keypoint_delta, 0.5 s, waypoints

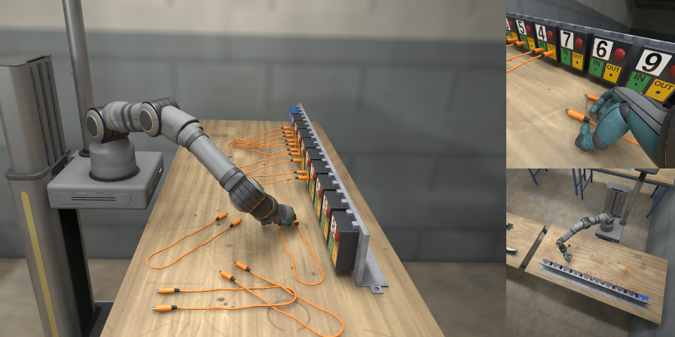R 77 556 921, -13 82 56, 98 4 17, 14, tips 14 20 91, 15 56 91, 5 37 63. Base. Camera 1422, 1 40 92, 100 -3 0

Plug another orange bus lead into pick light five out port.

R500510501509500502490499498t501506500i501493500m500500500 B500500500
